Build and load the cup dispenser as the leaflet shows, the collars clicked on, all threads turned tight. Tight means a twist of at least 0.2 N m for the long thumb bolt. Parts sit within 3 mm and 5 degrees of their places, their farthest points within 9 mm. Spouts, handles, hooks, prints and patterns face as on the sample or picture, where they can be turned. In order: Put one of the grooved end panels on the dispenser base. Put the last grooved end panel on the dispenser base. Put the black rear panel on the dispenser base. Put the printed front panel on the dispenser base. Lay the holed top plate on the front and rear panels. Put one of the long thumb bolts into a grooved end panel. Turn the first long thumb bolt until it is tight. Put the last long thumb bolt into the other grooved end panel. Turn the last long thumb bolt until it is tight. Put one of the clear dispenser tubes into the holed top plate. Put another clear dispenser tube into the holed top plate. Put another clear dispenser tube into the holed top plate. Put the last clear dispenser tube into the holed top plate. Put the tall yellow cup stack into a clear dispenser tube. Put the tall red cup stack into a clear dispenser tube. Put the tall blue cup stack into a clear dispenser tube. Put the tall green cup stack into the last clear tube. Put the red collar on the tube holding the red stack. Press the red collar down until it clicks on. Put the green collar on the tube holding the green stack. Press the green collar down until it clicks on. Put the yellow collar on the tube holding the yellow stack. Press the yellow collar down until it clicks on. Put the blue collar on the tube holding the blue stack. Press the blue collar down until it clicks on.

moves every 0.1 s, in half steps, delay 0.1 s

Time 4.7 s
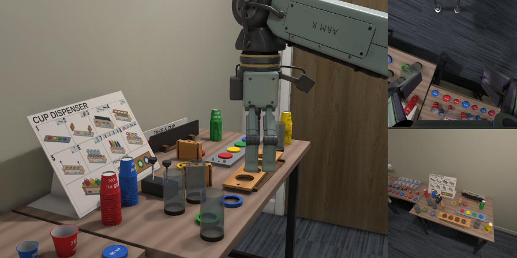C515 R528557416500600500495500400120e592522358

hold
B501499499
B505495496
B510489492
B516483488
B520479485
B525474482
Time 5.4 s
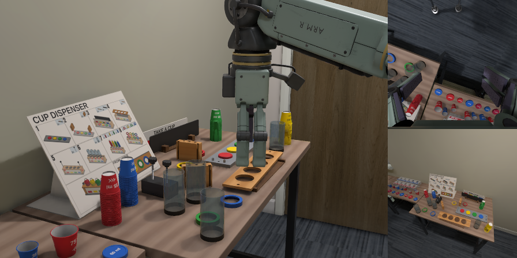C515 R523557425500600500492500400120e584522368

B528470479
B532466475
B535463473
B537460472
B539457470
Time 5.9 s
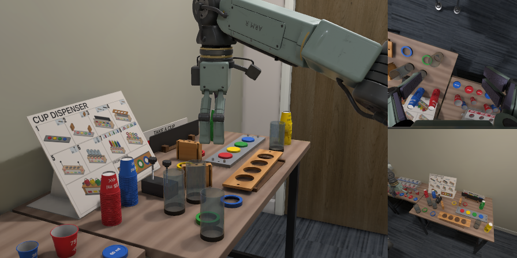C515 R509557459500600500483500401120e564522398

B540456469
B541455468
B541455468
B541456468
B539458470
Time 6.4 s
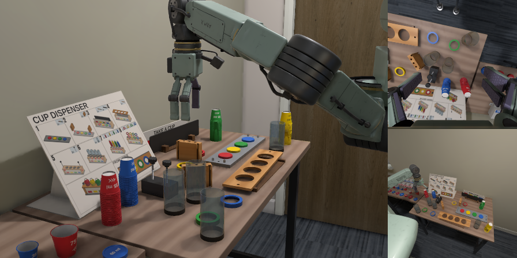C515 R494557506500600500472500404120e542522439

B537460471
B534463473
B532465475
B528469479
B525474481
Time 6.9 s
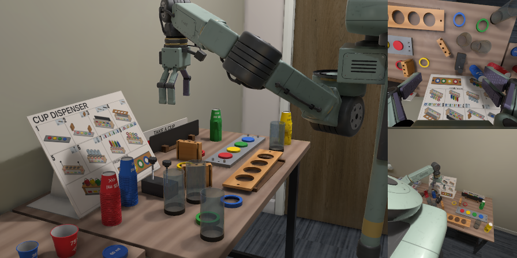C515 R487557547500600500462500407120e528522474

B520479484
B515484488
B511489492
B506495496
hold
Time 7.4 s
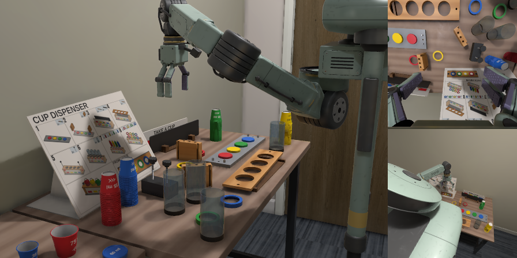C515 R485557566500600500458500409120e522522489

hold
hold
hold
hold
E510503
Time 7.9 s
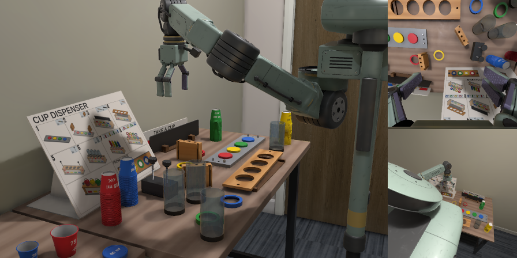C515 R484557566500600500458500409120e523522489

E533510
E560518
E573523
E565520
hold
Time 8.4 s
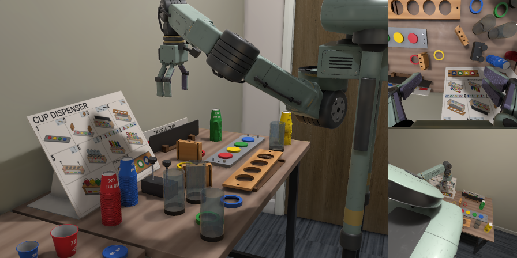C515 R484557566500600500458500409120e523522489

hold
hold
hold
hold
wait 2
R507512492500496500460
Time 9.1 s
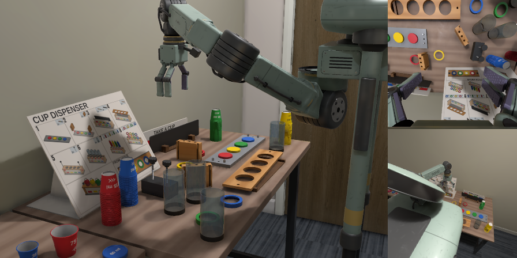C515 R484557566500600500458500409120e523522489

R514530482500488500460
R527556465500472500460
R539578452500458500460
R546592444500450500460
R547594443500448500460e559520435
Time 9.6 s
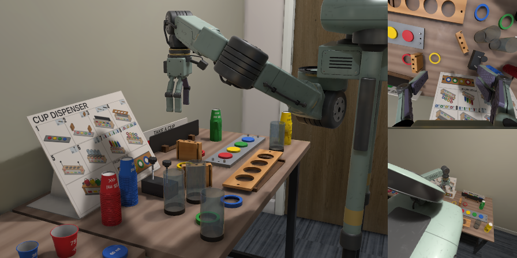C515 R491571558499600500480500402092e530527476

R545586447502452499460
R536566458502462499462
R524546472499476498500
R513528483499490498500
R507512492
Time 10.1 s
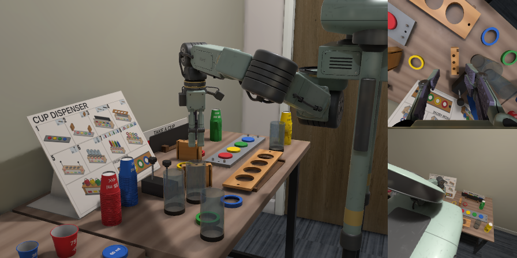C515 R501589547500600500514500401046e541531466

R503502498500500500500
R500500500
hold
hold
hold
R500514500
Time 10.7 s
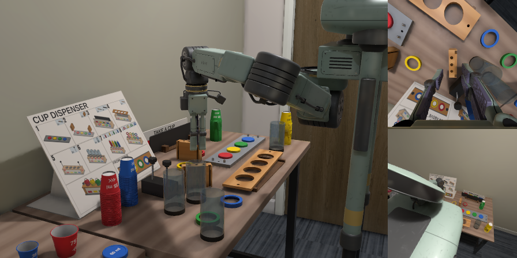C515 R501590546500600500515500401040e541532465

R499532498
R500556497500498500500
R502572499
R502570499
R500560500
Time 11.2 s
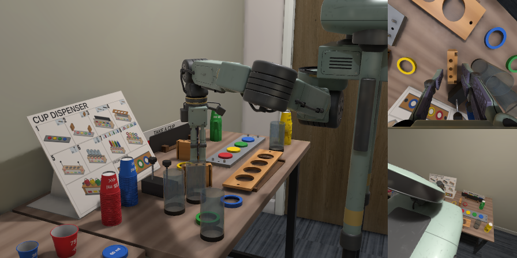C515 R501603546500600500516500401040e539538464

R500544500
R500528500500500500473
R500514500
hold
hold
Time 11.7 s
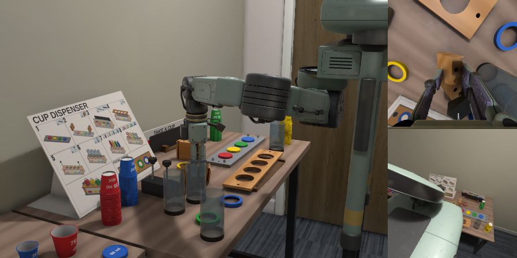C515 R501611546500600500516500401038e538541464

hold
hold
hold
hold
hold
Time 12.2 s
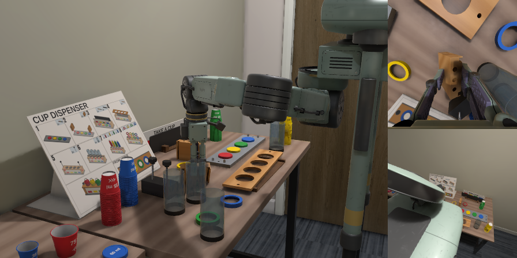C515 R501610547500600502515502401034e539541464

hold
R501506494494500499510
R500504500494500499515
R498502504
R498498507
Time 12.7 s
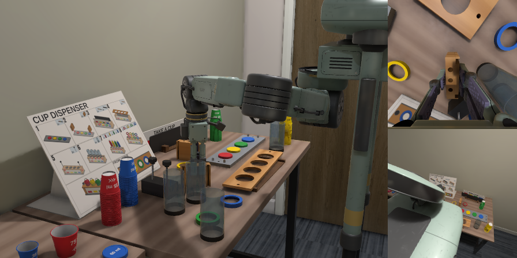C515 R501611547500600501516501401031e538541465

R496498508
R495500511
R496502515
R496502515
R496502515
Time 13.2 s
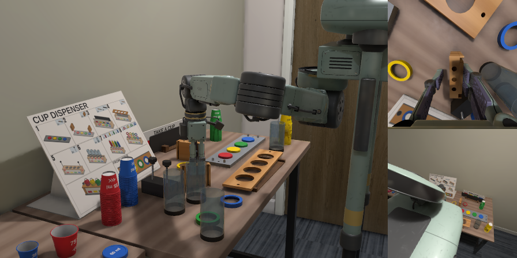C515 R500611550500600500516500401039e534540467

R495504514
R497504512
R497504512
R497502510
hold
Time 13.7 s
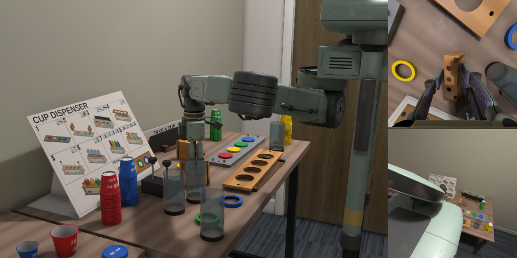C515 R499612553500600500516500401039e531541470

hold
R500500500
hold
hold
R500500497
R501500494
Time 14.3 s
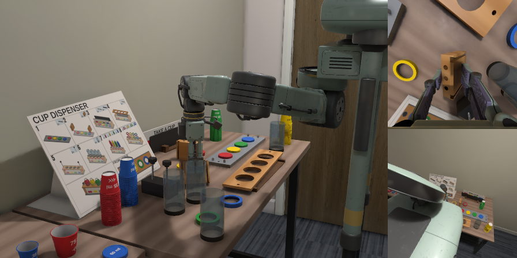C515 R499612553500600500516500401039e531541469

R503500490
R504500485
R503500483
R503500483
R504502485500502500500
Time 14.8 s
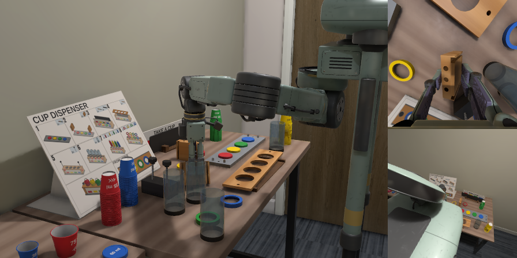C515 R500612550500600500516500401039e535541467

R502502486
R502500489
hold
R500500497
hold
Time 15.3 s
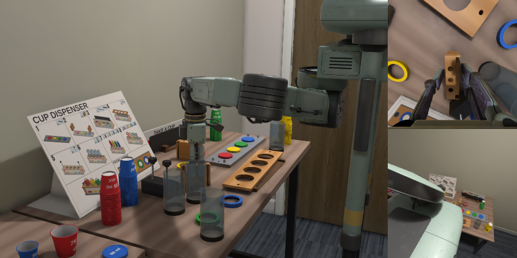C515 R500612547500600500515500401039e537541465

hold
R500500500500500500474
hold
hold
hold
hold
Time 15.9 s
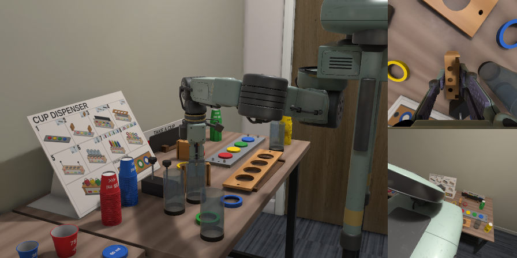C515 R500612547500600500515500401024e537541465

hold
hold
hold
hold
hold
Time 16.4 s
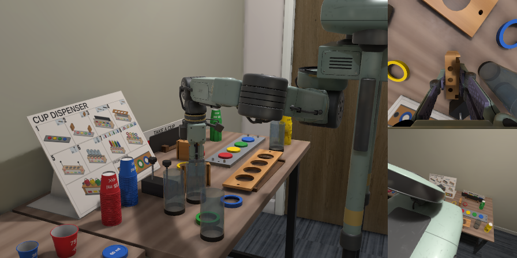C515 R500612547500600500515500401024e537541465

R501484502500498500500
R502468506500490500500
R511464525500464500500e493462518
R520472545500436500500
R524480557500418500500e470466537
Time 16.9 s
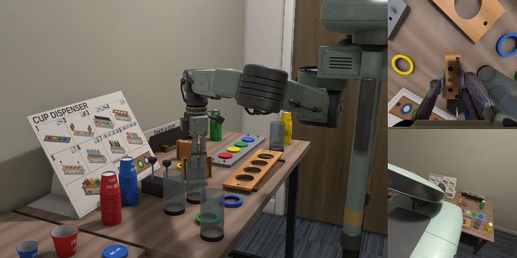C515 R502605552500600500540500408024e535534469

R525486558502410499500e463490537
R525490558502406499500e460500537
R524492557500404500500e458504538
R525492558500404500500e458502544
R525490558500406500500e459502545
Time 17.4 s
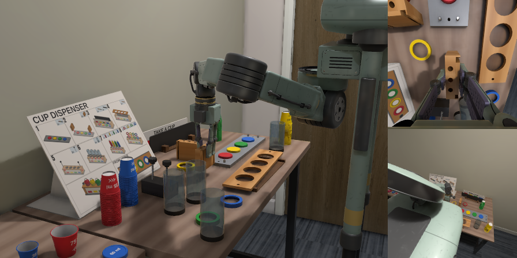C515 R509602568500600500595500470024e524533479

R525490558500406500500e461498546
R524490559502406499500e462500550
R524490559502406499500e465498550
R525492558500404500500e466500555
R525492558500404500500e468498558
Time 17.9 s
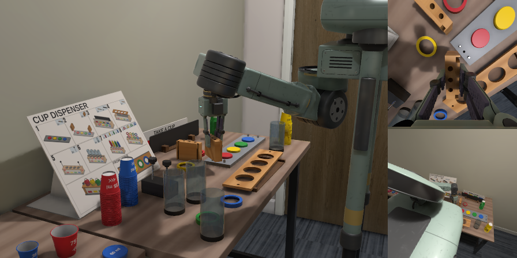C515 R516600584501600500585500553024e514532494

R523492555500412500500e469504552
R518502541500432500500e478502544
R512516526500456500500
R505520511501478502500
R502516503501490502500
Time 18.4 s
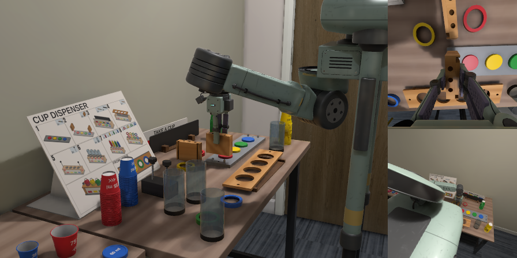C515 R520602593500600500546500589024e509532504

R500508500
hold
hold
hold
R498508501500502500500
R496516501
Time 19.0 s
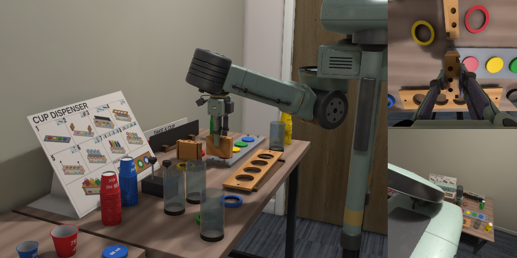C515 R520604593500600500546500589024e509532504

R497522500
R500522500
R501522502
R500520500
R499516498
